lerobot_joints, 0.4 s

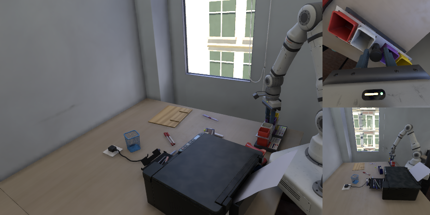R joints 4 23 131 0 27 -83, 446 -25 122, 0 0 -100, 98 -19 0, 38. Torso joints 485. Base. Camera -523 786 785, 88 -19 -43, -26 -96 -9
{"j1.pos": 3.8, "j2.pos": 22.7, "j3.pos": 130.9, "j4.pos": 0.3, "j5.pos": 26.5, "j6.pos": -83.1, "grip.pos": 34, "t1.pos": 485.4, "forward.pos": 0.0, "left.pos": 0.0, "turn_left.pos": 0.0}

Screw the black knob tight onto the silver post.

{"j1.pos": 3.7, "j2.pos": 22.7, "j3.pos": 131.1, "j4.pos": 0.3, "j5.pos": 26.4, "j6.pos": -82.7, "grip.pos": 0, "t1.pos": 485.4, "forward.pos": 0.0, "left.pos": 0.0, "turn_left.pos": 0.0}
